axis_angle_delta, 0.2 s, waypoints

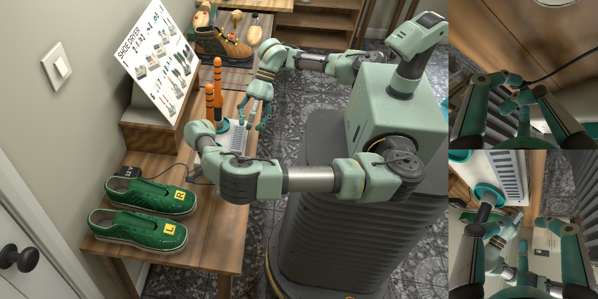R 408 -63 182, 19 56 -80, -84 52 17, 46, tips 0 -31 147, 27 15 146, -27 16 146. L 470 97 29, -33 9 -94, 91 -24 -34, 20, tips 0 -28 100, 12 -3 133, -12 -4 133. Base. Camera 369 772 951, 10 -67 -73, -99 -15 1

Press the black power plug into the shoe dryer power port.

right position: 0.0 0.0 0.0; gripper: 4.5; thumb: 0.0 0.2 0.0; index: -0.1 -0.1 0.0; middle: 0.1 -0.1 0.0
left position: 0.0 0.0 0.4; gripper: 0.5; thumb: 0.0 0.0 0.0; index: -1.1 0.2 -0.6; middle: 1.1 0.1 -0.6
base: 0.0 0.0 0.0
